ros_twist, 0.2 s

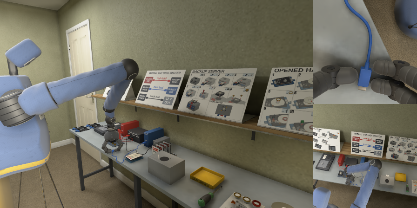R 576 95 1, 0 3 -100, -96 30 0, 20, tips 0 -22 158, 15 21 159, -15 20 160. Base. Camera 244 -1241 621, 47 86 -18, 88 -48 -3

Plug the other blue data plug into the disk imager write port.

twist: {linear: {x: 0.000, y: 0.000, z: 0.000}, angular: {x: 0.00, y: 0.00, z: 0.00}}
gripper: {position: 0.015}
thumb: {thumb_x: 0.000, thumb_y: 0.000, thumb_z: 0.000}
index: {index_x: 0.000, index_y: 0.000, index_z: 0.000}
middle: {middle_x: 0.000, middle_y: -0.010, middle_z: 0.005}
cmd_vel: {linear: {x: 0.000, y: 0.000}, angular: {z: 0.00}}
